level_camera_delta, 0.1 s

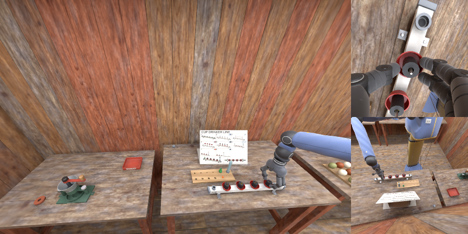R 642 786 482, 2 100 -6, 28 -6 -96, 33, tips 0 -28 177, 15 27 178, -15 27 179. Base. Camera 884, 0 50 87, 100 1 0

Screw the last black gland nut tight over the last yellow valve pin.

R500500499500452500501t500500500i500500500m500500500 B500500500
